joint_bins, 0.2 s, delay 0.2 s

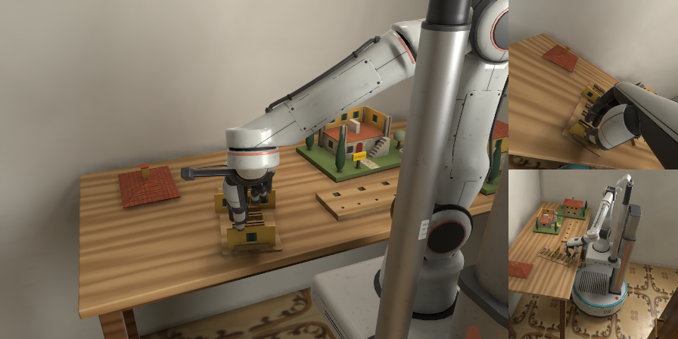R joints -77 -12 133 -69 80 90, 294 310 93, 9 -2 -100, 97 -24 9, 10, tips 21 51 176, 34 82 178, 9 82 178, -14 57 94, -30 55 85. Torso joints 374. Base. Camera -460 531 621, 84 -29 -46, -34 -94 -3

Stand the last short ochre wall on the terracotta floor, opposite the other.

128 131 133 128 120 136 18 128 128 128 128 128 128 128 128 128 128 128 128 128 128 128 128 128 128 128
